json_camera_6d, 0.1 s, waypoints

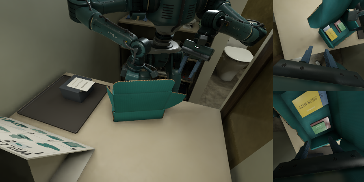R -45 -1 622, -29 73 62, -6 63 -77, 63. L 208 -78 585, -32 85 41, -75 -50 44, 40. Base. Camera 529, 4 -74 -67
{"right": {"position": [-0.045, -0.001, 0.622], "rotation": [0.956, 0.257, 0.141, -0.056, 0.631, -0.774], "gripper": 0.063}, "left": {"position": [0.208, -0.078, 0.585], "rotation": [-0.580, 0.163, -0.798, -0.748, -0.496, 0.442], "gripper": 0.040}, "base": [0.000, 0.000, 0.000]}

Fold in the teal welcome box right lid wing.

{"right": {"position": [-0.053, -0.027, 0.606], "rotation": [0.860, 0.431, -0.272, -0.478, 0.497, -0.725], "gripper": 0.059}, "left": {"position": [0.206, -0.073, 0.574], "rotation": [-0.685, -0.019, -0.729, -0.595, -0.563, 0.573], "gripper": 0.041}, "base": [0.000, 0.001, 0.000]}
